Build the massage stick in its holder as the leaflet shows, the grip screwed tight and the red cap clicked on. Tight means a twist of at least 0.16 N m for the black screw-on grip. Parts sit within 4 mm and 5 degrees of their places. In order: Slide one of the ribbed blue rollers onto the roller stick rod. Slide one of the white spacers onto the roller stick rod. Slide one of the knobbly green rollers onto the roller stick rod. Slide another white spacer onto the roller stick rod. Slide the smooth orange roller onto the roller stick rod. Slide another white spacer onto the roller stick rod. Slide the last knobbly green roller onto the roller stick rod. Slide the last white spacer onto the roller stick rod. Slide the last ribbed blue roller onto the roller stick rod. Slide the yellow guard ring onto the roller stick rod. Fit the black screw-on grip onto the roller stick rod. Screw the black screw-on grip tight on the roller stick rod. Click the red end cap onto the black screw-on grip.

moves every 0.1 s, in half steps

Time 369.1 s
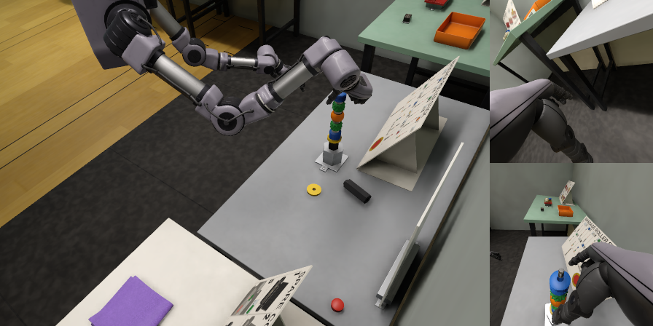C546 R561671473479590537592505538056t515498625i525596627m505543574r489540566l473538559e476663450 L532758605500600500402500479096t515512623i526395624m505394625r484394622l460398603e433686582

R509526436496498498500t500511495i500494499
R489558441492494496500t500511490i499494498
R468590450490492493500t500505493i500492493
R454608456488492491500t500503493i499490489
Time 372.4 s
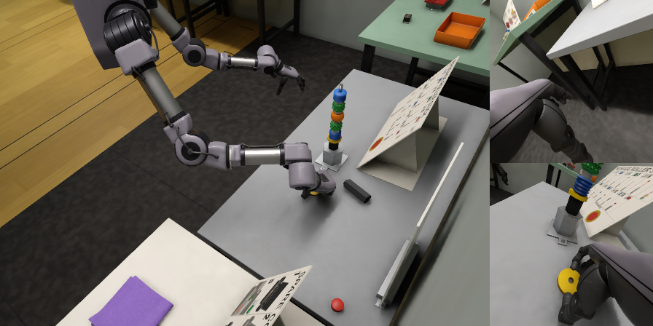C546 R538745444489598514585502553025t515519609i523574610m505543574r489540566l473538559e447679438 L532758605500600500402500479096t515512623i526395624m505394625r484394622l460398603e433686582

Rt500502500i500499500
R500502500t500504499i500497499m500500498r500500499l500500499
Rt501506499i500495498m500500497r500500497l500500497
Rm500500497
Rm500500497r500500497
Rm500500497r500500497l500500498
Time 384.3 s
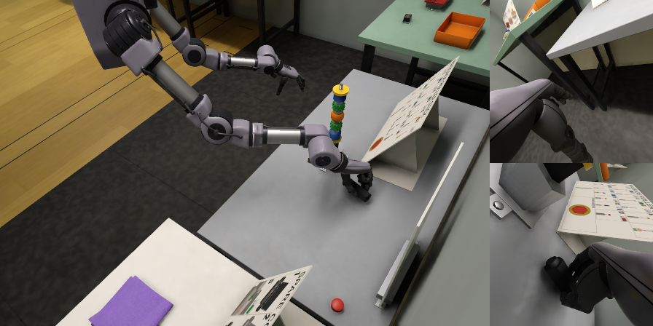C546 R573737437529586459581501559028t515524624i522567625m505566625r488541558l473538553e464678458 L532758605500600500402500479096t515512623i526395624m505394625r484394622l460398603e433686582

R500452500r500501498l500501498
R500456500t501514497i499492498m500494498
R500470500t502517495i499491497m500493497r500502499l500501499
R502482500t502519495i499490497m500492497l500501499
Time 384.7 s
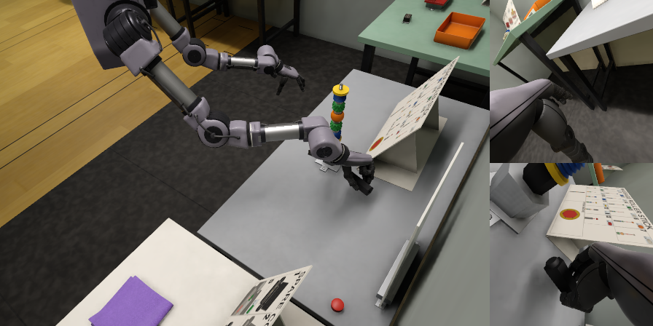C546 R573728437529586459581501559028t515524624i522567625m505566625r488542556l472539551e462678455 L532758605500600500402500479096t515512623i526395624m505394625r484394622l460398603e433686582

Rm500493497
hold
hold
R502478506512502505500
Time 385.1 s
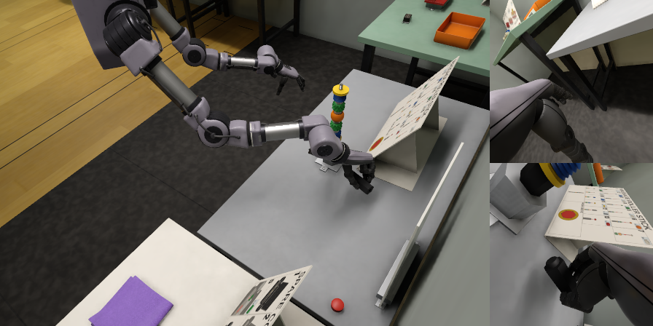C546 R573727437529587460581500559028t515524624i522567625m505566625r488543555l472540551e462678455 L532758605500600500402500479096t515512623i526395624m505394625r484394622l460398603e433686582

R503452512525504511500
R507422516537508518500
R507406518547510522500
R507394522555510527500
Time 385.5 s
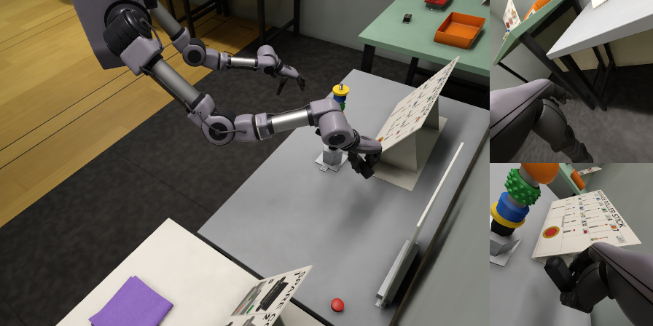C546 R574710442514598486585495553028t515524624i522567625m505566625r488543555l472540551e467672450 L532758605500600500402500479096t515512623i526395624m505394625r484394622l460398603e433686582

R507384526561510529500
R509384526561510529500
R507386526562510531500
R507388526562510531500
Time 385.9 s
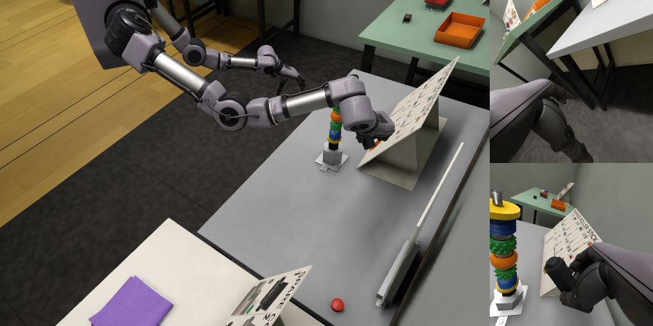C546 R574686449493595531590493543028t515524624i522567625m505566625r488543555l472540551e479655446 L532758605500600500402500479096t515512623i526395624m505394625r484394622l460398603e433686582

R507388526561512529500
R503390528561512529500
R496394534561510529500
R482408543553508525500
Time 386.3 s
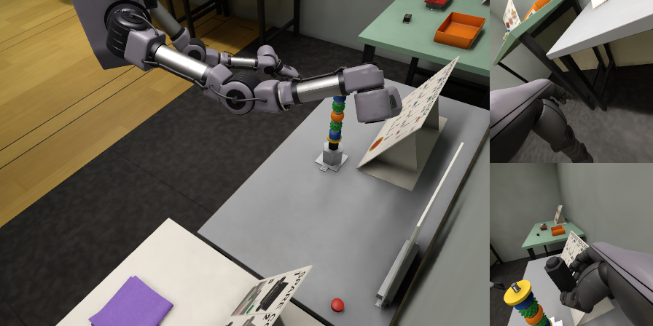C546 R574662458480570569594495533028t515524624i522567625m505566625r488543555l472540551e486639444 L532758605500600500402500479096t515512623i526395624m505394625r484394622l460398603e433686582

R467426548541508520500
R460454544529506516500
R466472532520502509500
R483486519510500505500
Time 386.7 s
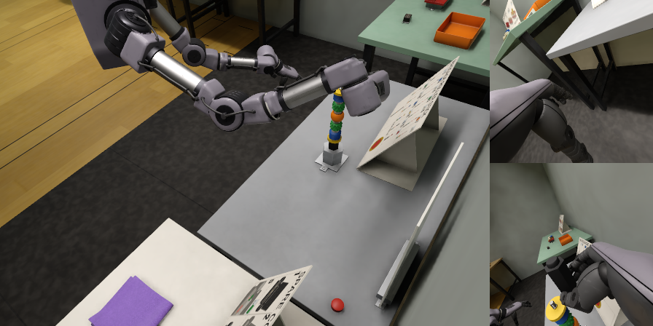C546 R566652467476554581596499529028t515524624i522567625m505566625r488543555l472540551e479648438 L531758605500600500402500479096t515512623i526395624m505394625r484394622l460398603e433686582

hold
hold
hold
hold
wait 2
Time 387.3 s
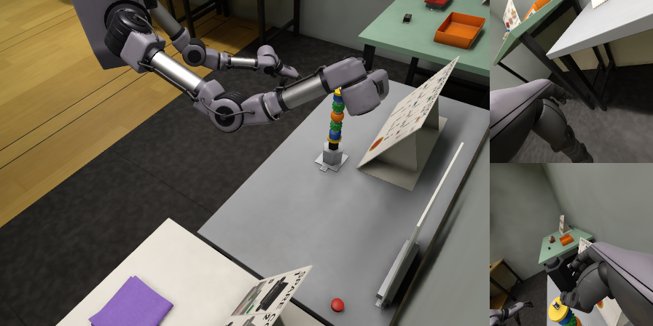C546 R566651467476553581596499529028t515524624i522567625m505566625r488543555l472540551e478649438 L532758605500600500402500479096t515512623i526395624m505394625r484394622l460398603e433686582

R489500513
R479500527502500500500
R472502535
R470502537502500500500
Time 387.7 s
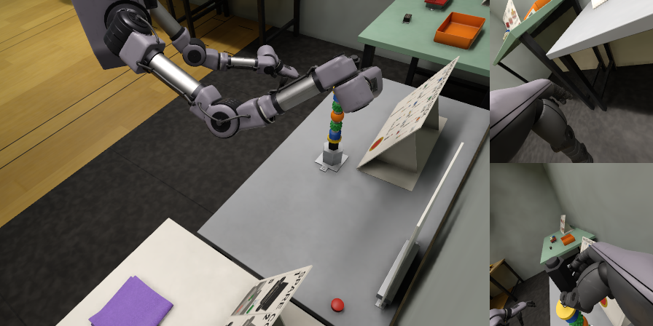C546 R563652472476553582596499529028t515524624i522567625m505566625r488543555l472540551e474654436 L531758605500600500402500479096t515512623i526395624m505394625r484394622l460398603e433686582

R476500531
R483502521
R492504510
R498506504
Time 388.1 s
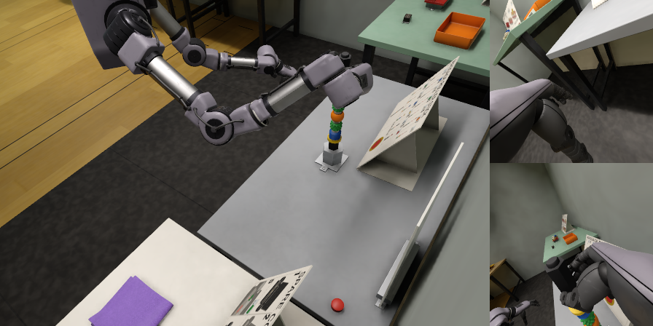C546 R559652477476552582596499529028t515524624i522567625m505566625r488543555l472540551e470657435 L532758605500600500402500479096t515512623i526395624m505394625r484394622l460398603e433686582

R500508500
R500510500
R500512500
R500510500
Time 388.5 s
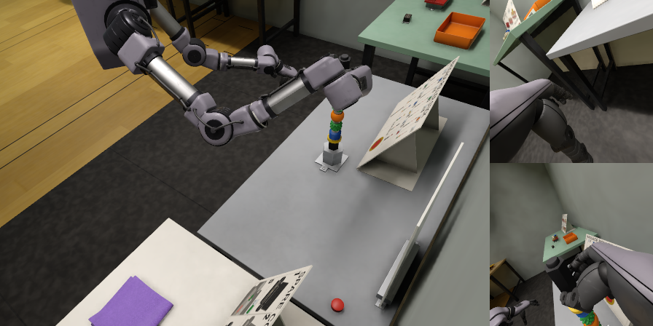C546 R559654477476552582596499529028t515524624i522567625m505566625r488543555l472540551e470658435 L532758605500600500402500479096t515512623i526395624m505394625r484394622l460398603e433686582

hold
hold
R500500500
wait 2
R500502500
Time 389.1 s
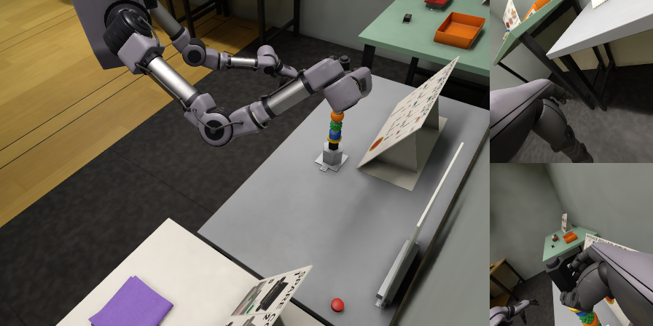C546 R558655477476552582596499529028t515524624i522567625m505566625r488543555l472540551e470659435 L532758605500600500402500479096t515512623i526395624m505394625r484394622l460398603e433686582

R500506500
R500506500
R500504498500504500500
R498502496500526500500
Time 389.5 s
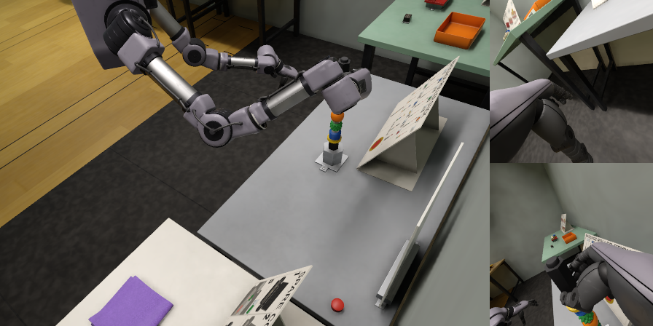C546 R559656477479552583597499525028t515524624i522567625m505566625r488543555l472540551e469659434 L532758605500600500402500479096t515512623i526395624m505394625r484394622l460398603e433686582

R492504496500548500500
R486504499500558500500
R486504501500560500500
R488504505500558500500
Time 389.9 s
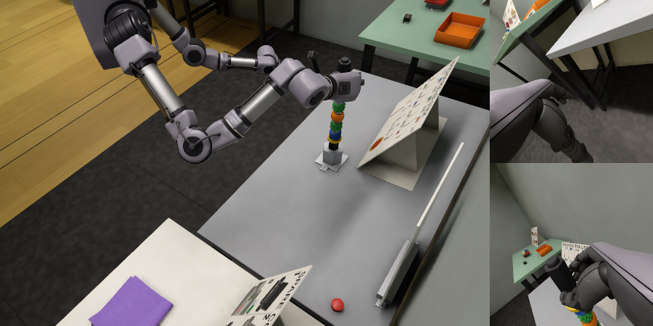C546 R558656476515553584599499483028t515524624i522567625m505566625r488543555l472540551e454666427 L532758605500600500402500479096t515512623i526395624m505394625r484394622l460398603e433686582

R488502505502560500500
R490502505502560498500
R490502505500562498500
R492502508500562500500t500519495m500494498
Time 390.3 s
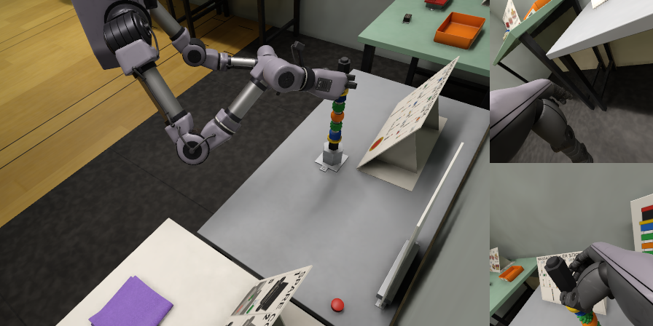C546 R557656476550552569582498442028t515524624i522567625m505566625r488543555l472540551e448681440 L532758605500600500402500479096t515512623i526395624m505394625r484394622l460398603e433686582

R494502508502562500500
R494502508500562500500
R493502510500562500500
R495502512500562502500
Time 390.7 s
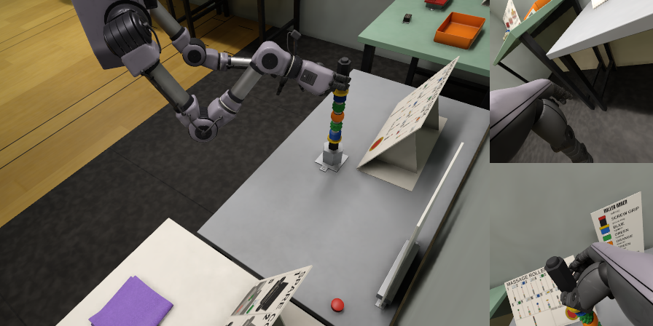C546 R556656477575551541548499412028t514524624i522567625m505566625r488543555l472540551e449690475 L532758605500600500402500479096t515512623i526395624m505394625r484394622l460398603e433686582

R497502512500562502500
R497504512498562502500
R497504512498562500500
R499504512500560500500
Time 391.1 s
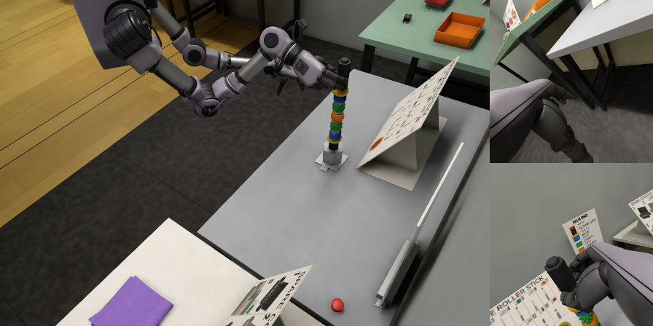C546 R556656477586552504505499400028t514524624i522567625m505566625r488543555l472540551e451686500 L532758605500600500402500479096t515512623i526395624m505394625r484394622l460398603e433686582

R501504514500560502500
R503504514500562502500
R503504512500562502500
R503504512498560502500
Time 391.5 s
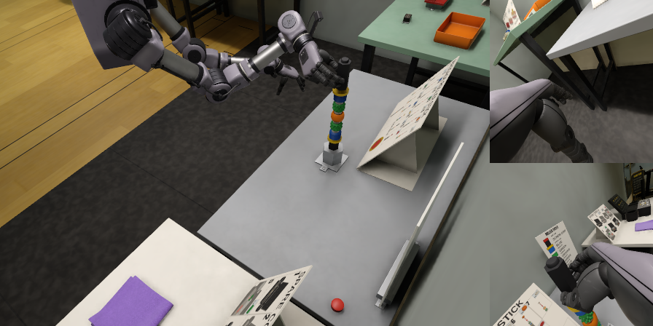C546 R556656478578552466461499408028t514524624i522567625m505566625r488543555l472540551e460677509 L532758605500600500402500479096t515512623i526395624m505394625r484394622l460398603e433686582

R505504510498558502500
R505504510500560500500
R506502508500558500500
R504502504500536502500
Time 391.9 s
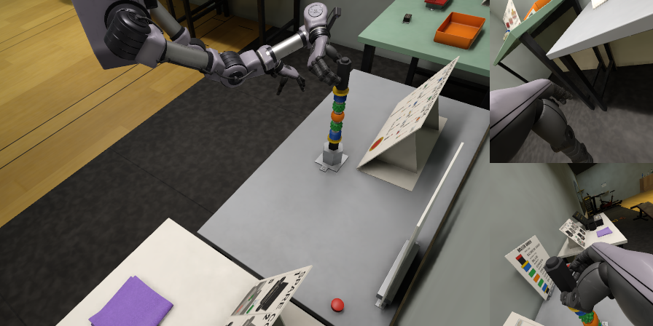C546 R557656479558551437427499432028t514524624i522567625m505566625r488543555l472540551e474663510 L532758605500600500402500479096t515512623i526395624m505394625r484394622l460398603e433686582

R500502500
R498502500502502502500
hold
R500502500t502519495
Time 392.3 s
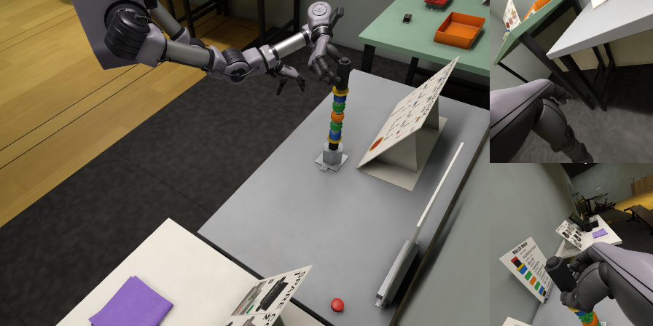C546 R556656479557552436426499433028t514524624i522567625m505566625r488543555l472540551e476661510 L532758605500600500402500479096t515512623i526395624m505394625r484394622l460398603e433686582

hold
Rt502514497i500492498m500495499
Rt500505499i500497499m500498499
Rt499500500i500501500m500501500
Rt499499500
R500502500i500501500m500501500
Rt500499500i500501500m500501500
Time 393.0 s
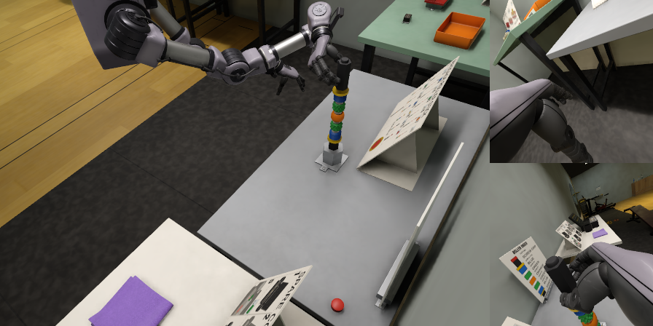C546 R556657479556552436426498433031t514522624i522569625m505567625r488543555l472540551e476661510 L532758605500600500402500479096t515512623i526395624m505394625r484394622l460398603e433686582

Rt500497500i500503500m500504500
Rt500493500i501507500m500508500r500499503l500499502
Rt500490500i501510500m500511500r500497506l501498505
Rt501491500i501510500m500511500r500498507l501497506
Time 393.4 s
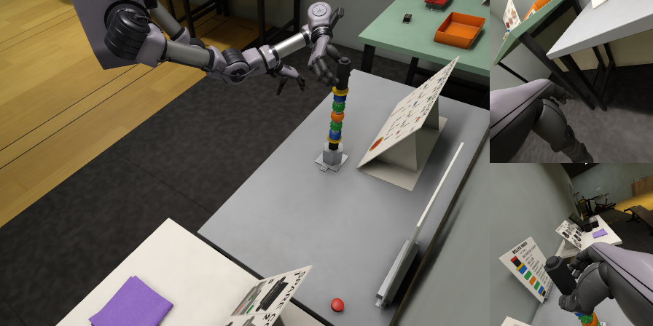C546 R556657479556552436426498433044t514516624i523576625m505575625r488542558l473539553e476661510 L532758605500600500402500479096t515512623i526395624m505394625r484394622l460398603e433686582

Rt501495500r500498506l500498505
Rr500499505l500500504
hold
Rr500500502
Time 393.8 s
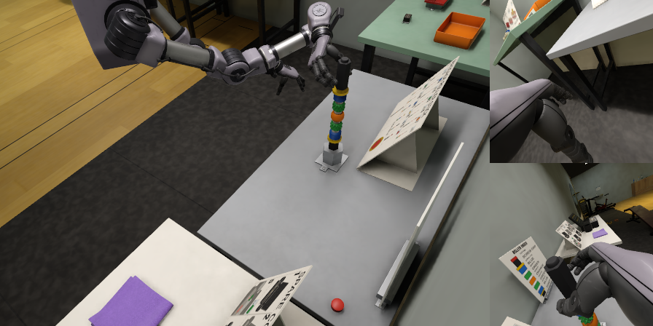C546 R556657479556552436426498433056t515511624i524582625m505582625r489540565l473538558e476661510 L532758605500600500402500479096t515512623i526395624m505394625r484394622l460398603e433686582

R498500504l500500501
R485498517
R470496533
R466494538
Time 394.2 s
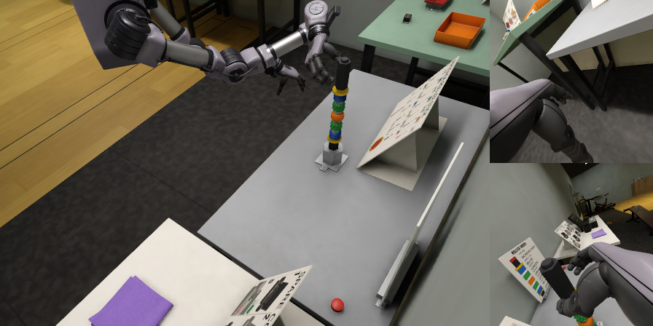C546 R553656483556552436426498433056t515511624i524582625m505582625r489540566l473538559e474662513 L532758605500600500402500479096t515512623i526395624m505394625r484394622l460398603e433686582

R468496536
R481496521
hold
hold
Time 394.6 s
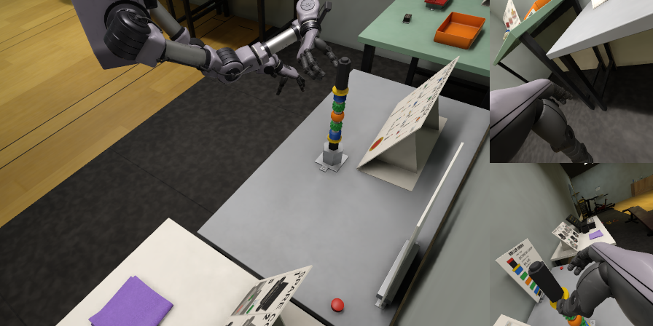C546 R549655488556552436426498433056t515511624i524582625m505582625r489540566l473538559e471663516 L532758605500600500402500479096t515512623i526395624m505394625r484394622l460398603e433686582

hold
hold
R500494500e500494500 L500494500e500494500
R500484500e500482500 L500484500e500484500
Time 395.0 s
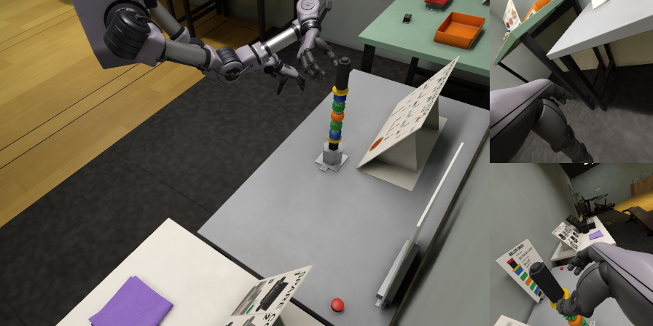C546 R549654488556552436426498433056t515511624i524582625m505582625r489540566l473538559e471663516 L532757605500600500402500479096t515512623i526395624m505394625r484394622l460398603e433686582

R500472500e500470500 L500472500e500470500
R500462500e500460500 L500460500e500460500
R500452500e502454500 L500452500e498458500
R500448500e504452500 L500448500e498460498
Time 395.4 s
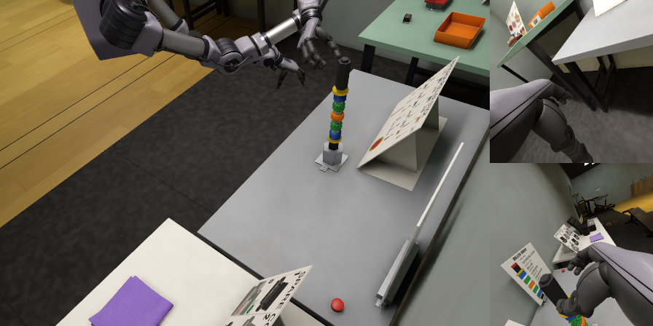C546 R549645488556552436426498433056t515511624i524582625m505582625r489540566l473538559e471655516 L532748605500600500402500479096t515512623i526395624m505394625r484394622l460398603e433678582

R500450500e504456500 L500450500e498460498
R500456500e502456500 L500456500e500460500
R500458500e500458500 L500460500e500458500
R500462500e500458500 L500462500e502458500
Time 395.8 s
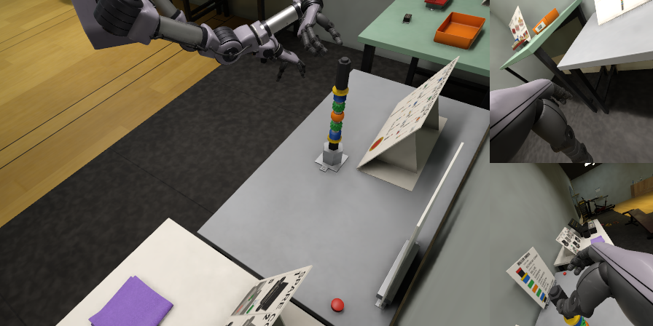C546 R549635488556552436426498433056t515511624i524582625m505582625r489540566l473538559e471645516 L532738605500600500402500479096t515512623i526395624m505394625r484394622l460398603e433669582

R500462500e500458500 L500460500e500458500
R500458500e500456500 L500458500e500458500
R500458500e500458500 L500458500e500458500
R500456500e502456500 L500456500e500458500
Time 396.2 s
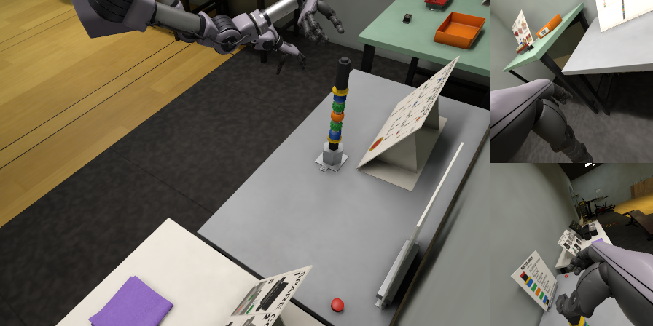C546 R549626488556552436426498433056t515511624i524582625m505582625r489540566l473538559e471636516 L532729605500600500402500479096t515512623i526395624m505394625r484394622l460398603e433660582

R500460500e500458500 L500458500e500458500
R500458500e500456500 L500458500e500458500
R500460500e500458500 L500462500e500458500
R500460500e500458500 L500460500e500458500
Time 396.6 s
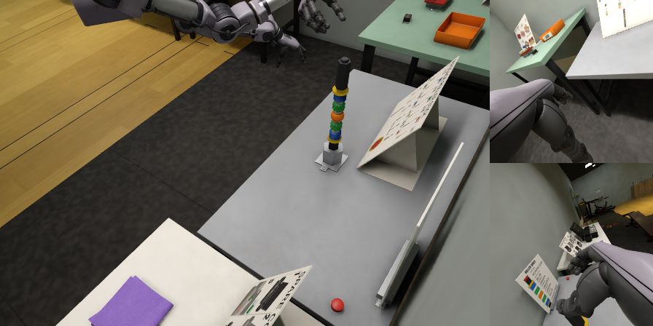C546 R549617488556552436426498433056t515511624i524582625m505582625r489540566l473538559e471627516 L532720605500600500402500479096t515512623i526395624m505394625r484394622l460398603e433651582

R500460500e500458500 L500460500e500458500
R500466500e498462500 L500466500e502458502
R500476500e498468500 L500476500e504464502
Re498482500 L500488500e502480502
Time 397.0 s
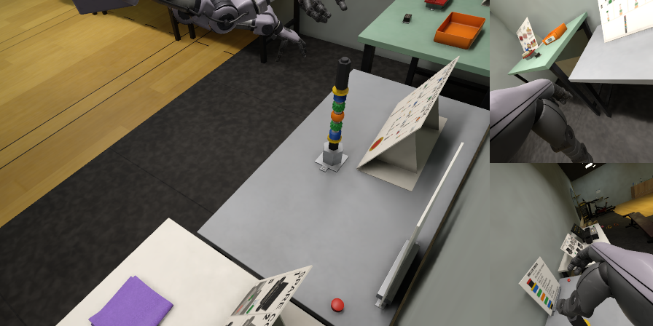C546 R549610488556552436426498433056t515511624i524582625m505582625r489540566l473538559e471619516 L532713605500600500402500479096t515512623i526395624m505394625r484394622l460398603e433642582

R500498500
hold
hold
hold
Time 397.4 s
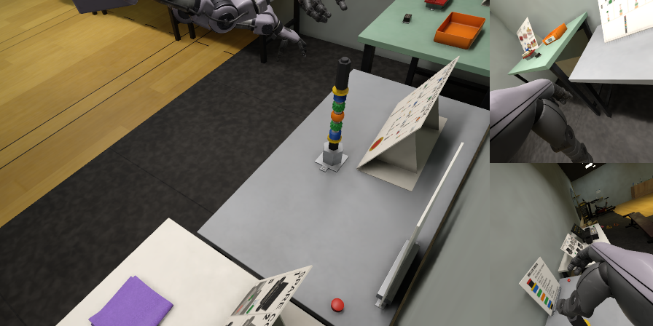C546 R549611488556552436426498433056t515511624i524582625m505582625r489540566l473538559e471618516 L532713605500600500402500479096t515512623i526395624m505394625r484394622l460398603e433641582

R502508496498490506500t500501500i500499500
R507520490495476514500i500499500
R511532485493462522500t500506500i500497500m500498500
R515540481491452528500t500502500i500499500m500499500
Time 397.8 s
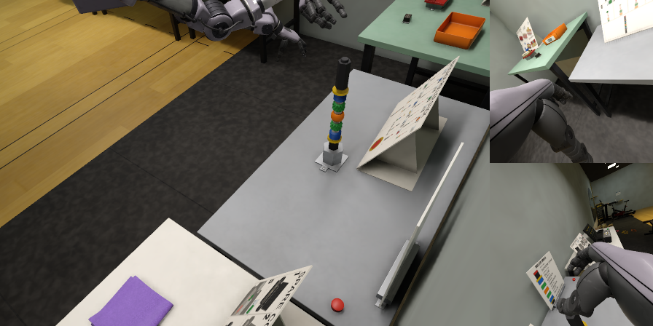C546 R551616486562557447442487419052t515514624i524580625m505581625r489540566l473538559e467624515 L532713605500600500402500479096t515512623i526395624m505394625r484394622l460398603e433641582

R517546477488444531500t500502500i500499500
R517546477488442533500t500509499i500495500m500496500r500500499l500500499
R515538479488440533500t500501500i500499500m500499500r500500501l500500501
R513528483488440533500t500502500i500498500m500499500r500500501l500500501
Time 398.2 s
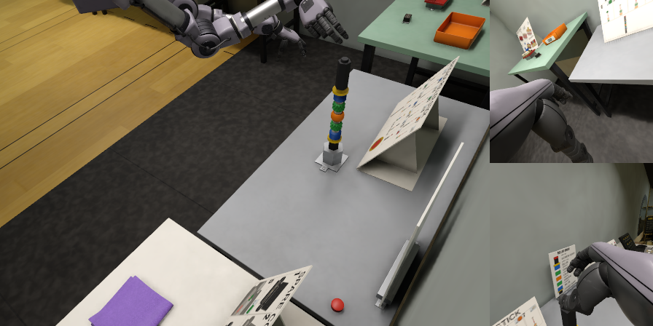C546 R555625482564570469487471405045t515519624i523578625m505579625r489540566l473538559e456634510 L532713605500600500402500479096t515512623i526395624m505394625r484394622l460398603e433641582

R509518488488440533500t500496501i500502500r500500501l500500501
R508510492488440533500t500497500i500501500
R506506492488440533500
R506504492488440533500t500499500
